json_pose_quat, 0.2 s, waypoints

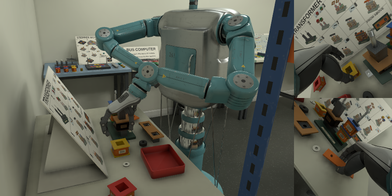R 359 -87 21, 3 0 -100, 100 1 3, 25, tips 15 26 124, 22 65 125, 4 66 126. L 535 132 86, -1 -3 -100, -97 24 0, 71, tips 15 -4 124, 21 -89 126, 4 -90 126. Base. Camera 875 747 451, -56 -75 -34, -80 59 2
{"right": {"position": [0.359, -0.087, 0.021], "rotation": [0.011, 0.703, 0.711, 0.010], "gripper": 0.025, "thumb": [0.015, 0.026, 0.124], "index": [0.022, 0.065, 0.125], "middle": [0.004, 0.066, 0.126]}, "left": {"position": [0.535, 0.132, 0.086], "rotation": [0.012, 0.615, -0.788, 0.012], "gripper": 0.071, "thumb": [0.015, -0.004, 0.124], "index": [0.021, -0.089, 0.126], "middle": [0.004, -0.090, 0.126]}, "base": [0.000, 0.000, 0.000]}

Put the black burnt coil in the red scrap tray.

{"right": {"position": [0.359, -0.087, 0.022], "gripper": 0.010, "thumb": [0.017, 0.042, 0.120], "index": [0.022, 0.057, 0.123], "middle": [0.004, 0.060, 0.123]}, "left": {"position": [0.511, 0.097, 0.103], "rotation": [0.057, 0.614, -0.786, 0.046], "index": [0.021, -0.090, 0.126]}}
